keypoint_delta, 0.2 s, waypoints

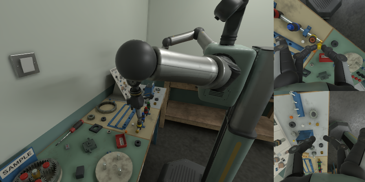R 246 378 1181, 0 100 0, 95 0 -32, 20, tips 0 -20 145, 23 103 129, 0 18 147, -23 102 129. L 24 439 596, 14 99 1, 19 -1 -98, 9, tips 0 14 145, 23 -95 136, 0 -13 147, -23 -96 135. Base. Camera 553, 1 42 91, 100 -3 0

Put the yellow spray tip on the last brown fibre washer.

R500500500495500501504500498t500500500i500500500m500501500r500500500 L505507524500501510503500493t500497499i500496497m500505498r500500500 B500500500
